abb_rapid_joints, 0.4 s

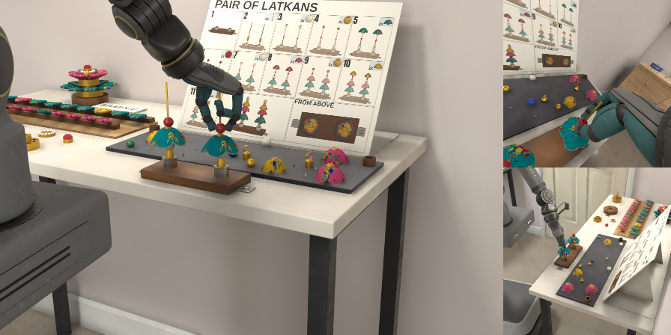R joints -15 10 -26 132 -72 18 131, 455 -118 100, 28 14 -95, 38 -92 -3, 5, tips 13 26 104, 13 51 105, 6 37 58. Torso joints 464. Camera -422 -512 344, 89 35 -31, 36 -93 0
MoveAbsJ [-15.5,10.0,-26.4,132.2,-72.2,17.9,130.7], vmax, fine, tool0;
g_MoveTo 5.0;
Set_thumb [13.1,26.4,104.2];
Set_index [13.0,51.3,105.5];
Set_middle [5.7,36.8,57.8];
Set_torso [463.9];

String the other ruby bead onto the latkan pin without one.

MoveAbsJ [-15.6,10.3,-26.4,132.1,-72.6,17.8,131.3], vmax, fine, tool0;
g_MoveTo 7.8;
Set_thumb [13.1,23.9,104.5];
Set_index [12.8,53.8,105.9];
Set_middle [5.6,36.8,57.6];
